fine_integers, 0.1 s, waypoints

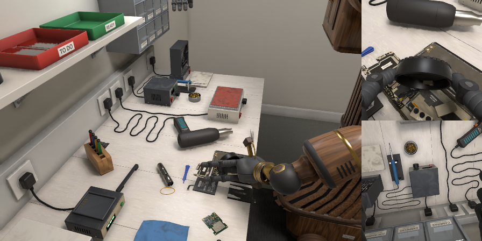R 703 30 1181, -7 12 -99, 3 99 12, 126, tips 0 -75 145, 23 74 147, 0 74 147, -23 74 147. L 427 495 800, 64 -63 -45, -72 -69 -6, 61, tips 0 42 145, 23 -103 129, 0 -37 148, -23 -103 129. Camera 370 1184 1402, 26 -80 -54, -96 -29 -3
70312,3003,118148,-454,-30614,-1797,12610,0,-7531,14509,2303,7363,14674,0,7363,14674,-2303,7363,14674,42693,49547,79950,21887,-9914,13901,6107,0,4213,14502,2303,-10311,12872,0,-3664,14847,-2303,-10311,12872

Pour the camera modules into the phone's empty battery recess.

70303,2992,118176,-520,-30633,-1633,12610,0,-7528,14510,2303,7360,14675,0,7360,14675,-2303,7360,14675,42285,49957,79569,20483,-9150,15316,4610,0,3334,14411,2303,-10487,12690,0,-2237,14684,-2303,-10487,12690
